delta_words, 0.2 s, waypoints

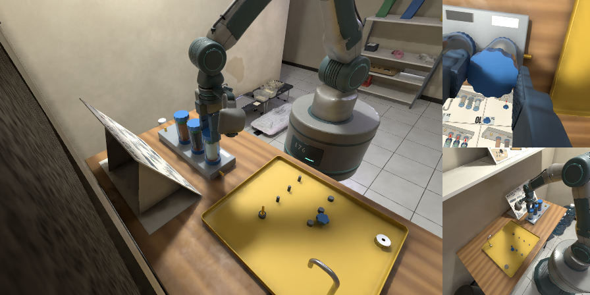R -38 409 549, 1 100 0, 53 0 -85, 54. Base. Camera 569, -3 64 77, 100 4 0

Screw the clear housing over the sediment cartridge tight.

R left 14 near 4 cw 30 tipleft 1 close 10 B500500500
